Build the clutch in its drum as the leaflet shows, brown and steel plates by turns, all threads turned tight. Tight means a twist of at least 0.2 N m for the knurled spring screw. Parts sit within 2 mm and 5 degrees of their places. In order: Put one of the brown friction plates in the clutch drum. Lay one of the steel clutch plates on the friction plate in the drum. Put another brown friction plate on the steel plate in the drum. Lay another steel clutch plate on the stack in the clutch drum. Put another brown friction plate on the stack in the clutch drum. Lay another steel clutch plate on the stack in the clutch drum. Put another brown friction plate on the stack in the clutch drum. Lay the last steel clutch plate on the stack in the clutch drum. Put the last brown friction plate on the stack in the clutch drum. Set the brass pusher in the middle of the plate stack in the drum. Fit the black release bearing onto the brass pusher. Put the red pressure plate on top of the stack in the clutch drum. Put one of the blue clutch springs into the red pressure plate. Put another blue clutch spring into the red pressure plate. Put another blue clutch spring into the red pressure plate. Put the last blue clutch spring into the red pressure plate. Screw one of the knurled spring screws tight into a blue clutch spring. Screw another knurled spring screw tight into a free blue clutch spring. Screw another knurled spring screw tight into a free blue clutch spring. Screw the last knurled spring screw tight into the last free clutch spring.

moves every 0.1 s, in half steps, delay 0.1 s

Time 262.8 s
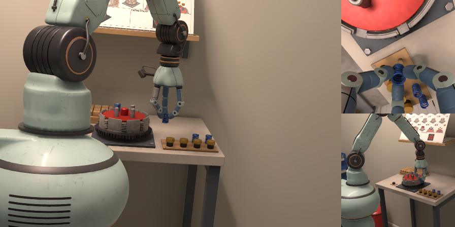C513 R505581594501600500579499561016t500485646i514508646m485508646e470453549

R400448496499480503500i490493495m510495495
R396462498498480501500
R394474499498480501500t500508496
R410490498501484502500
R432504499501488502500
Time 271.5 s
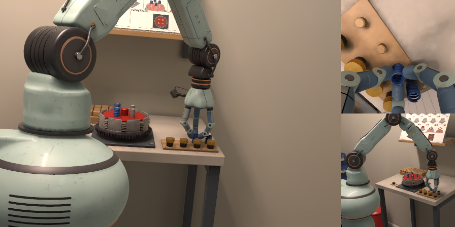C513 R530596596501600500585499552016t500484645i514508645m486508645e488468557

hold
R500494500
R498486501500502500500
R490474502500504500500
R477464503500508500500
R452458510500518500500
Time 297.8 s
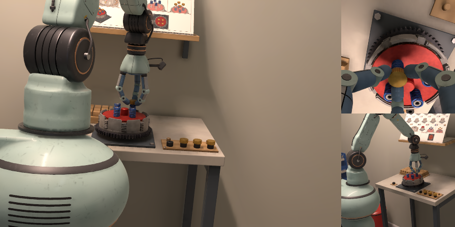C513 R478576607501600501487501401020t500481645i516508645m484508645e457451550

R498486501496440502500t500498500i502501500m498501500
R498484501500402500500t500497499i503502499m497503499
R497490499501384502500t500496499i503501499m496503499
R499498498501382502500t500497500i503502500m496503500
R502500499500382500500t500497501i503502501m496503501
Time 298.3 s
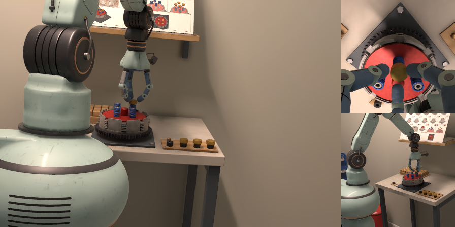C513 R478573606500600500549500413028t500477645i519510645m482510645e457450549

R500500500500380500500t500498501i503502501
R500500500500380500500t500498501m498502501
R500500500500382500500
R500500500501382502500i501501500
R500500500501382502500t500499500
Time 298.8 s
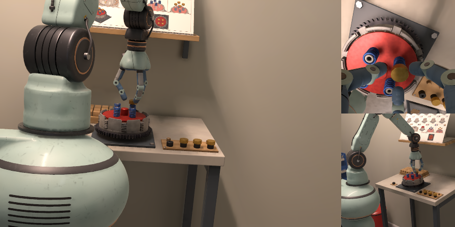C513 R478573606500600500600500506036t500474646i523513646m478513646e457450549

R500500500500384500500
R500500500500384500500m499500500
R500502500500382500500
R500502500500382500500
R500500500500380500500
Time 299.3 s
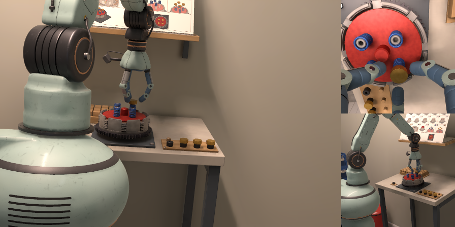C513 R478573606500600500549501587038t500473646i523513646m477513646e457450549

R500500500500380500500
R500500500500382500500
R500500500500382500500
R500500500501382502500
R500500500501380502500
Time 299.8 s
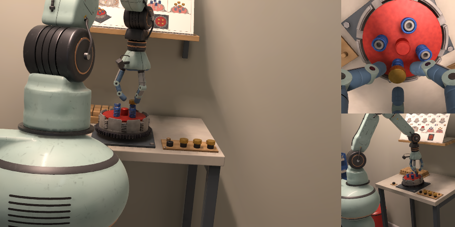C513 R478573606500600500435500576038t500473646i523513646m477513646e457450549

R500500500500382500500t500503499i496498499m505498499
R500500500500380500500t500502500i498499500m502499500
R500504500500382500500t500503499i496498498m504498498
R500510500502380499500t500498501i501501501m499500501
R500514500502380499500t500503500i496498499m505497499
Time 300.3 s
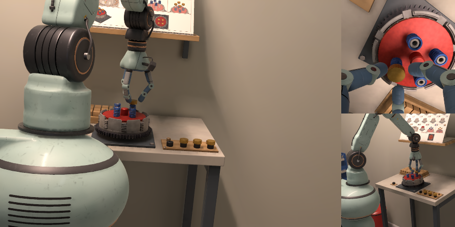C513 R478573606499600499401499486033t500475646i521512646m479512646e457450549

R500514500500390500500t500503501i498499501m502499501
R500508500500432500500t500509501i494496501m506497501
R500504500500476500500t500503499i497498499m503498499
Rt500506497i492495496m509495496
R499500498500504500500t500509494i488493493m512493493
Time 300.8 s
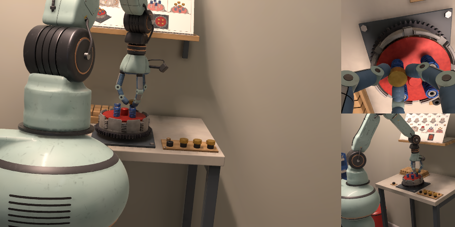C513 R478576607500600500446500416023t500480647i517510647m484509647e457451550

R500500500500512500500t500508497i492495496m508496496
R500498500500526500500t500506497i495497497m505497497
R500498500500564500500t500505498
R500500500500598500500i494497497
R499498498500614500500i493497497m505496497
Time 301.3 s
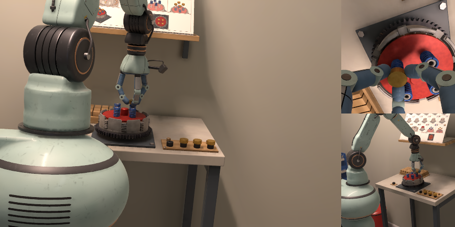C513 R478576607500600500433500426021t500480646i516509645m485509645e457451551

R499498498500618500500t500507497i492496496m507495496
R499500498500618500500t500508497i491495496m509494496
R499498498498620501500t500509496m510494495
R499498498498618501500
R499500498500616500500m510493494
